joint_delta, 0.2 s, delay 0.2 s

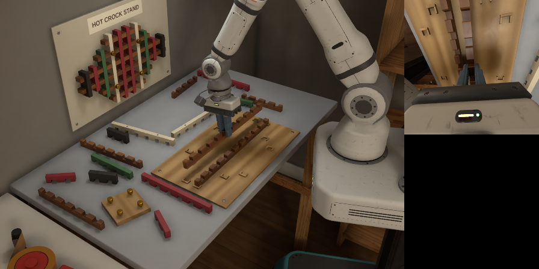R joints 12 30 124 3 35 100, 443 -78 864, -15 6 -99, 89 -43 -16, 13. Torso joints 504. Base. Camera 238 1113 1671, 19 -81 -56, -98 -22 -2

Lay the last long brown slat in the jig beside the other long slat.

R488517504507481485487 B500500500
